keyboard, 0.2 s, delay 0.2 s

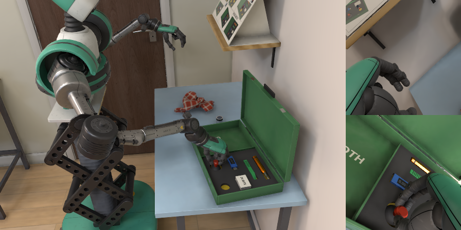R 106 809 907, -1 100 0, 98 1 17, 12, tips 14 34 124, 23 61 125, 6 62 124, -10 43 56, -22 42 51. L -15 590 1560, 38 92 -8, -90 38 19, 36, tips 15 -22 124, 24 -73 125, 6 -72 125, -10 -40 66, -21 -39 60. Base. Camera 855, -4 54 84, 100 7 0

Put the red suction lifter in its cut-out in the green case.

R> z6 thumb 0 -3 0 index 0 1 0 middle 0 2 0
